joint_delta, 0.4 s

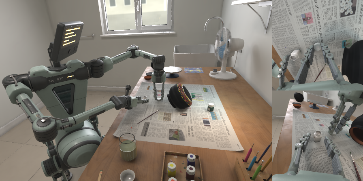R joints 71 -10 -94 89 -82 21 -28, 274 421 791, -33 88 -34, 94 35 0, 52. L joints 73 111 -71 118 -83 91 145, 316 519 795, 0 -1 -100, 69 73 -1, 26. Torso joints 238. Camera 1078 -85 1283, -79 45 -41, 52 85 -6

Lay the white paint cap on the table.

R519540516543509513509500 L495501489502494484500490
